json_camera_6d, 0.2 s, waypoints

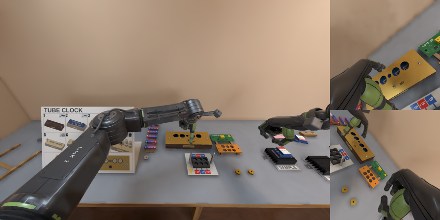R 420 124 478, 1 86 51, -35 -47 81, 4, tips 17 33 106, 18 61 108, 7 44 74, -10 40 66, -22 39 59. L 129 127 631, 1 90 44, -3 44 -90, 96, tips 15 12 123, 24 -105 124, 6 -105 126, -10 -41 66, -21 -39 59. Base. Camera 1330, 0 -85 -52
{"right": {"position": [0.420, 0.124, 0.478], "rotation": [-0.935, 0.184, -0.303, -0.355, -0.474, 0.806], "gripper": 0.004, "thumb": [0.017, 0.033, 0.106], "index": [0.018, 0.061, 0.108], "middle": [0.007, 0.044, 0.074], "ring": [-0.010, 0.040, 0.066], "little": [-0.022, 0.039, 0.059]}, "left": {"position": [0.129, 0.127, 0.631], "rotation": [0.999, 0.005, -0.032, -0.031, 0.444, -0.896], "gripper": 0.096, "thumb": [0.015, 0.012, 0.123], "index": [0.024, -0.105, 0.124], "middle": [0.006, -0.105, 0.126], "ring": [-0.010, -0.041, 0.066], "little": [-0.021, -0.039, 0.059]}, "base": [0.000, 0.000, 0.000]}

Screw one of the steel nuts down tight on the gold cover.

{"right": {"position": [0.420, 0.124, 0.478], "rotation": [-0.935, 0.184, -0.303, -0.355, -0.474, 0.806], "gripper": 0.004, "thumb": [0.017, 0.033, 0.106], "index": [0.018, 0.061, 0.108], "middle": [0.007, 0.044, 0.074], "ring": [-0.010, 0.040, 0.065], "little": [-0.021, 0.040, 0.059]}, "left": {"position": [0.117, 0.119, 0.633], "rotation": [0.999, 0.008, -0.036, -0.036, 0.444, -0.896], "gripper": 0.083, "thumb": [0.015, 0.001, 0.124], "index": [0.024, -0.093, 0.125], "middle": [0.006, -0.094, 0.125], "ring": [-0.010, -0.041, 0.066], "little": [-0.021, -0.039, 0.059]}, "base": [0.000, 0.000, 0.000]}
